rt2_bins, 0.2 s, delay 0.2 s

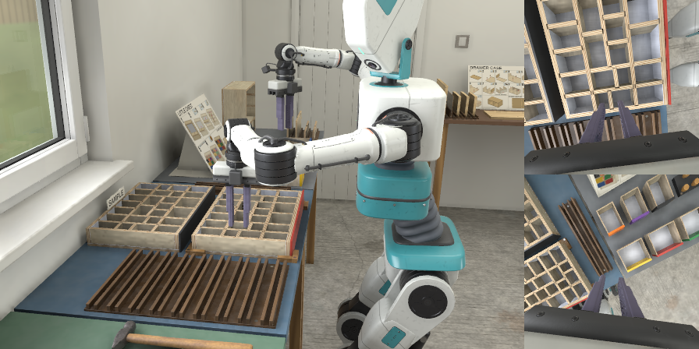R 400 -380 239, 0 0 -100, -58 -82 0, 30. L 452 144 87, 1 0 -100, -100 -2 -1, 30. Base. Camera 151 1437 666, 17 -93 -32, -98 -18 0

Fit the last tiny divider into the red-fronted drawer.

0 128 128 128 128 128 128 95 117 159 148 128 129 128 109 128 128 128
